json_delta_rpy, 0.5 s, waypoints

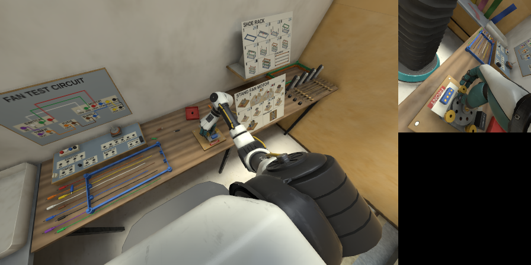R 423 -303 895, 0 0 -100, -12 99 0, 20, tips 16 30 124, 24 64 125, 5 64 124, -10 42 57, -22 41 51. Base. Head -29 55. Camera 54 -37 1553, 50 -28 -82, -49 -87 0

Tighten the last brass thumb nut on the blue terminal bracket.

{"arm": {"position": {"x": 0.4, "y": 0.5, "z": 0.3}, "rotation": {"roll": -0.1, "pitch": 0.1, "yaw": -0.1}, "grip": 0.24, "thumb": {"thumb_x": -1.0, "thumb_y": -2.2, "thumb_z": 0.0}, "index": {"index_x": -1.0, "index_y": 1.6, "index_z": 0.0}, "middle": {"middle_x": 1.0, "middle_y": 1.5, "middle_z": 0.7}, "ring": {"ring_x": 0.1, "ring_y": 0.3, "ring_z": 5.7}, "little": {"little_x": 1.4, "little_y": -1.8, "little_z": 7.7}}, "base": {"forward": 0.0, "left": 0.1, "turn_left": 0.0}}
